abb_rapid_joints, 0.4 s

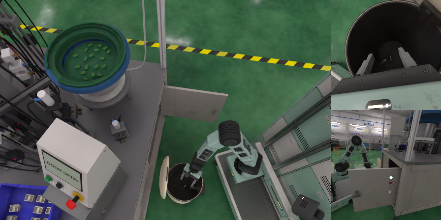R joints 40 27 23 143 104 19 15, 597 -141 170, 41 36 -83, 67 -75 0, 70. Torso joints 99. Camera 763 24 1735, -10 -41 -91, -96 27 -2
MoveAbsJ [40.5,26.9,23.3,143.3,103.9,19.4,15.3], vmax, fine, tool0;
g_MoveTo 69.5;
Set_torso [99.0];

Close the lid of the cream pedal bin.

MoveAbsJ [40.1,27.1,22.8,143.2,104.2,19.6,15.0], vmax, fine, tool0;
Set_torso [136.7];
